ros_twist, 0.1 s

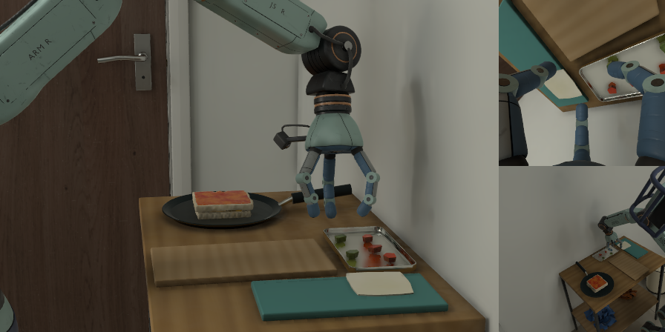R 541 -15 94, -5 -31 -95, 92 35 -16, 70, tips 0 -43 147, 37 22 147, -37 21 146. Base. Camera 143 -1168 457, 21 95 -24, 98 -22 0

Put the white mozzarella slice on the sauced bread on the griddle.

twist: {linear: {x: 0.070, y: -0.217, z: -0.016}, angular: {x: 0.13, y: -0.01, z: 0.00}}
gripper: {position: 0.070}
thumb: {thumb_x: 0.000, thumb_y: 0.000, thumb_z: 0.000}
index: {index_x: 0.000, index_y: 0.000, index_z: 0.000}
middle: {middle_x: 0.000, middle_y: 0.000, middle_z: 0.000}
cmd_vel: {linear: {x: 0.000, y: 0.000}, angular: {z: 0.00}}
